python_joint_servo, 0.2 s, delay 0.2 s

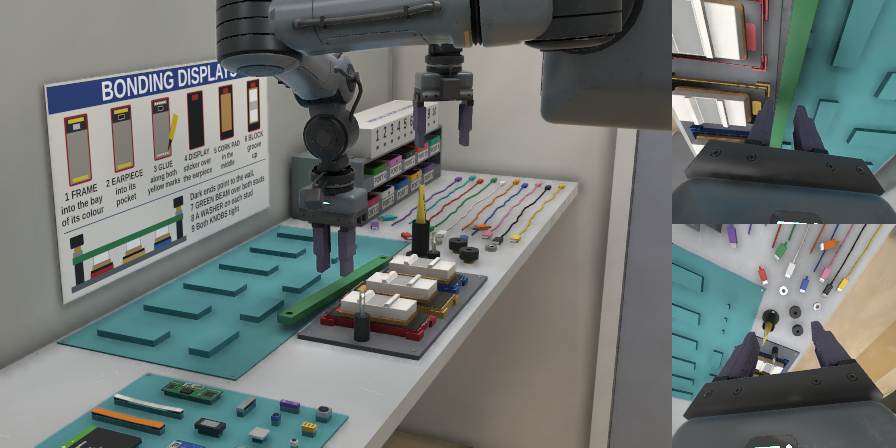R joints 122 66 -123 132 -80 7 27, 352 -320 199, 0 0 -100, -81 -59 1, 74. L joints 85 14 -107 99 -70 -7 80, 410 16 51, 0 -5 -100, 100 -6 0, 30. Torso joints 589. Base. Camera -133 1186 476, 40 -87 -27, -91 -42 0
right.servo_j([2.126, 1.156, -2.145, 2.310, -1.389, 0.120, 0.466])
right.gripper.move(0.074)
left.servo_j([1.477, 0.245, -1.861, 1.721, -1.223, -0.127, 1.398])
left.gripper.move(0.030)
torso.move(0.589)
base.move(0.000, 0.000, 0.000)

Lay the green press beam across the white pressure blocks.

right.servo_j([2.126, 1.157, -2.145, 2.310, -1.390, 0.120, 0.465])
left.servo_j([1.473, 0.225, -1.870, 1.710, -1.227, -0.144, 1.406])
base.move(0.000, 0.000, 0.001)
